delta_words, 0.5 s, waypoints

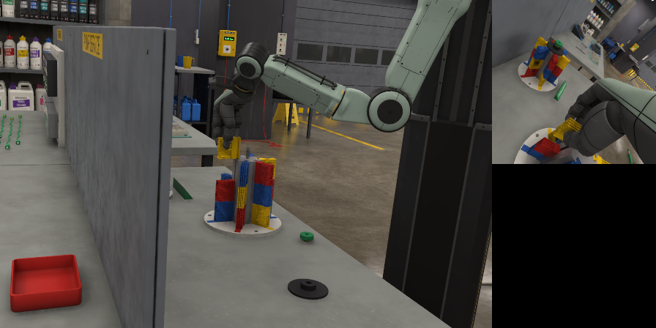R -39 266 1401, 1 100 5, -35 -5 94, 14, tips 19 39 148, 31 71 150, 8 72 150, -13 52 67. Base. Camera 510, 2 23 97, 100 -7 0

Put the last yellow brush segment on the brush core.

R right 1 down 7 tipaway 0 close 13t502517494i499491496m500492496r500500500 B500500499
